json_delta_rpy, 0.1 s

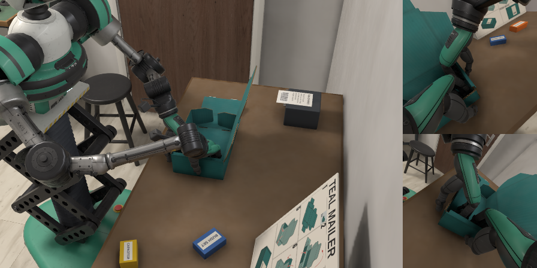R 557 -86 28, -1 -1 -100, 0 100 -1, 6, tips 15 40 121, 23 60 126, 4 63 125, -12 64 121, -27 64 109. L 476 -68 24, -12 -30 -95, -99 10 10, 20, tips 16 -29 124, 20 -63 125, 4 -65 125, -13 -66 121, -27 -68 109. Base. Camera 870 -901 861, -27 73 -63, 94 33 -2

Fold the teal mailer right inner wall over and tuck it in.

{"right": {"grip": 0.00}, "left": {"position": {"x": 0.0, "y": -0.3, "z": -3.2}, "grip": 0.22}}
